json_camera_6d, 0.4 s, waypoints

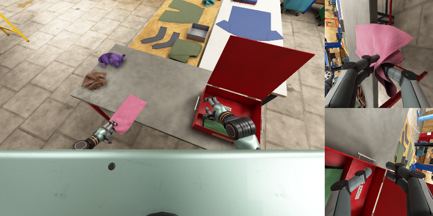R 240 -16 643, -16 -38 91, -14 -91 -40, 30, tips 0 -24 145, 12 23 147, -12 23 146. L -310 113 784, 38 -40 83, -26 82 51, 0, tips 0 5 143, 12 -6 145, -12 -7 144. Base. Head 0 63. Camera 1638, 0 -45 -89
{"right": {"position": [0.240, -0.016, 0.643], "rotation": [-0.978, 0.186, -0.091, -0.135, -0.907, -0.398], "gripper": 0.030, "thumb": [0.000, -0.024, 0.145], "index": [0.012, 0.023, 0.147], "middle": [-0.012, 0.023, 0.146]}, "left": {"position": [-0.310, 0.113, 0.784], "rotation": [0.886, 0.415, -0.210, -0.262, 0.819, 0.511], "gripper": 0.000, "thumb": [0.000, 0.005, 0.143], "index": [0.012, -0.006, 0.145], "middle": [-0.012, -0.007, 0.144]}, "base": [0.000, 0.000, 0.000], "head": [0.001, 1.101]}

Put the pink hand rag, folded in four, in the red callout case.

{"right": {"position": [0.240, -0.016, 0.643], "rotation": [-0.978, 0.185, -0.091, -0.135, -0.908, -0.397], "gripper": 0.030, "thumb": [0.000, -0.024, 0.145], "index": [0.012, 0.023, 0.147], "middle": [-0.012, 0.023, 0.146]}, "left": {"position": [-0.331, 0.132, 0.745], "rotation": [0.886, 0.414, -0.208, -0.343, 0.888, 0.305], "gripper": 0.000, "thumb": [0.000, -0.012, 0.132], "index": [0.012, 0.009, 0.137], "middle": [-0.012, 0.008, 0.138]}, "base": [0.000, 0.000, 0.000], "head": [-0.001, 1.100]}
